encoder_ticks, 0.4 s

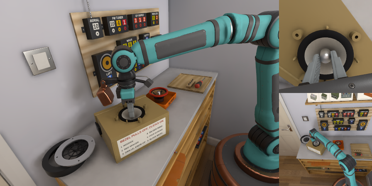R joints -33 12 87 0 82 7, 660 394 952, 0 0 -100, -45 89 0, 23. Camera 377 824 1301, 43 -78 -46, -90 -43 -10
1669,2181,3033,2049,2978,2123,23

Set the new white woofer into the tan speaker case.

1669,2182,3033,2049,2978,2123,33
